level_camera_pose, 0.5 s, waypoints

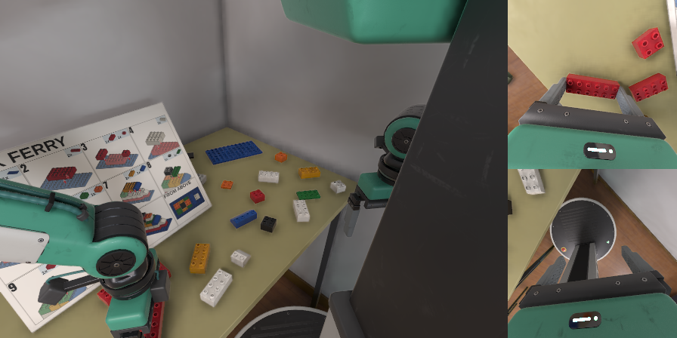R 249 383 361, 0 100 0, 99 0 12, 110. L -173 461 217, -1 100 0, -17 0 99, 94. Base. Camera 491, 0 56 83, 100 -1 0
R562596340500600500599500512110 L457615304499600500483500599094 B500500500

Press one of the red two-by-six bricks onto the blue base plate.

L460594316500600500499500600080
